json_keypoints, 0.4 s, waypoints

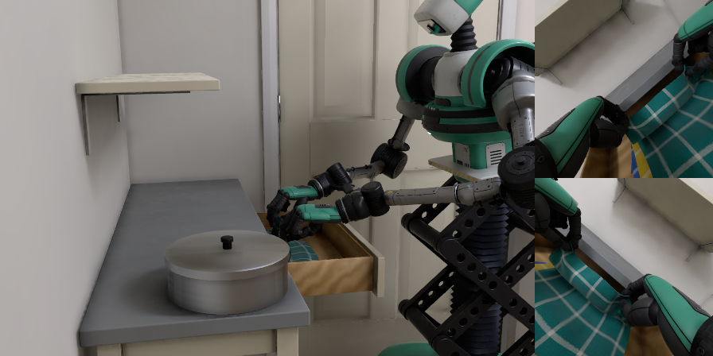R 543 -24 778, 52 12 -85, 82 20 53, 0, tips 19 58 117, 22 67 127, 4 62 126, -10 42 60, -22 41 54. L 546 158 786, 51 -11 -85, -83 20 -52, 0, tips 22 -60 115, 22 -71 128, 4 -60 126, -10 -40 66, -21 -39 60. Base. Camera 801 1386 1211, -16 -97 -21, -99 16 -2
{"right": {"points": [481.0, -38.8, 880.1, 534.9, -26.4, 773.1, 551.3, -22.5, 783.7], "thumb": [18.8, 57.5, 116.5], "index": [21.8, 67.0, 127.1], "middle": [4.0, 61.6, 125.8], "ring": [-9.8, 41.8, 59.9], "little": [-21.8, 40.7, 54.4]}, "left": {"points": [485.1, 171.2, 888.1, 538.2, 160.5, 780.6, 554.7, 156.4, 791.0], "thumb": [21.9, -59.7, 115.3], "index": [22.4, -70.7, 128.1], "middle": [4.2, -59.8, 125.5], "ring": [-9.8, -40.4, 66.2], "little": [-21.4, -39.4, 59.6]}, "base": [0.0, 0.0, 0.000]}

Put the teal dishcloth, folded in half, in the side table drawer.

{"right": {"points": [473.7, -36.9, 881.5, 519.1, -27.3, 770.3, 536.3, -23.1, 779.6], "thumb": [20.5, 64.9, 111.0], "index": [21.2, 60.0, 125.8], "middle": [3.8, 59.1, 125.2], "ring": [-9.9, 41.7, 59.1], "little": [-21.6, 40.7, 54.5]}, "left": {"points": [477.6, 169.8, 888.1, 522.2, 160.8, 776.7, 539.5, 156.5, 785.8], "thumb": [22.7, -64.5, 111.5], "index": [21.6, -62.5, 126.7], "middle": [4.4, -59.7, 125.5], "ring": [-9.9, -40.6, 65.4], "little": [-21.5, -39.0, 60.0]}, "base": [0.3, 0.5, 0.000]}
